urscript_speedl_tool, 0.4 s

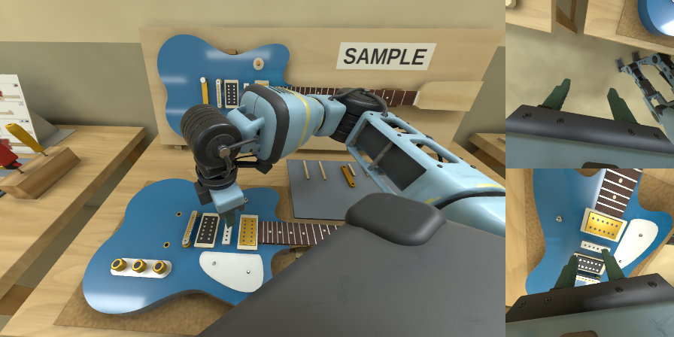R -61 345 204, -1 100 0, 46 1 -89, 44. L -464 272 -92, 0 100 0, 100 0 -8, 70. Base. Head -32 45. Camera 1303, 0 71 71, 100 0 0

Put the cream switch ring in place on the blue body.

speedl(in_tool([0.286, 0.026, 0.010, 0.00, 0.00, 0.00]), a=5) # right
rq_move(152) # right
speedl(in_tool([0.000, 0.000, 0.000, 0.00, 0.00, 0.00]), a=5) # left
rq_move(95) # left
set_base([0.000, 0.000, 0.000])
set_head([0.00, 0.00])
